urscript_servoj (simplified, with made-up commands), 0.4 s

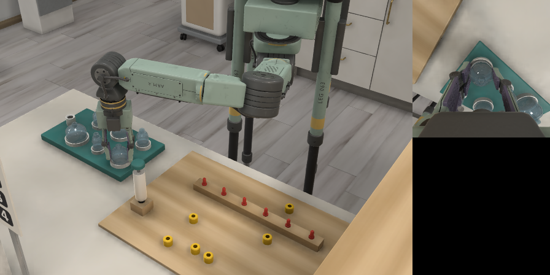R joints -9 107 86 100 73 91 68, 595 -339 56, 0 0 -100, 34 -94 0, 44. Torso joints 618. Camera 1576 190 883, -78 -23 -58, -28 96 0
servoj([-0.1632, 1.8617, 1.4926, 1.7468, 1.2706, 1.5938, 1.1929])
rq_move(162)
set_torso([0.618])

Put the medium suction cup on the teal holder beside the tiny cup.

rq_move(128)
